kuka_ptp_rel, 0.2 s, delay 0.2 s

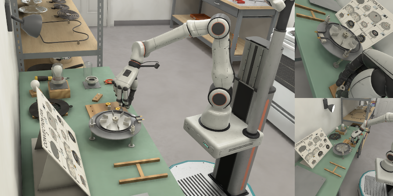R joints 43 5 117 27 65 -114, 483 -216 59, -1 2 -100, 88 48 0, 6, tips 21 50 176, 34 77 178, 9 78 178, -14 61 80, -31 59 73. Torso joints 385. Base. Camera 1146 1112 919, -44 -76 -48, -88 47 8

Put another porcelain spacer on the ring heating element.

PTP_REL {A1 -0.04, A2 -0.22, A3 -0.15, A4 -0.26, A5 0.29, A6 0.24}
GRIP(0.0)
